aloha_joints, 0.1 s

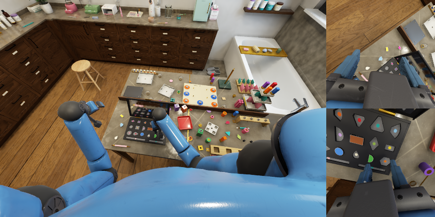R joints -27 3 105 1 -107 21, 409 -45 93, 1 2 -100, 12 -99 -1, 45. L joints 12 8 135 0 -108 15, 505 301 306, 55 11 -83, 41 -90 15, 94. Torso joints 802. Base. Camera 98 -14 864, 53 -10 -84, -18 -98 0
[0.201, 0.133, 2.353, 0.001, -1.887, 0.269, 1.00, -0.475, 0.045, 1.836, 0.009, -1.866, 0.361, 0.48, 0.802, 0.000, 0.000, 0.000]

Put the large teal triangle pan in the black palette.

[0.200, 0.132, 2.353, 0.000, -1.887, 0.269, 1.00, -0.322, -0.051, 1.977, 0.001, -1.897, 0.301, 0.48, 0.802, 0.000, 0.000, 0.000]
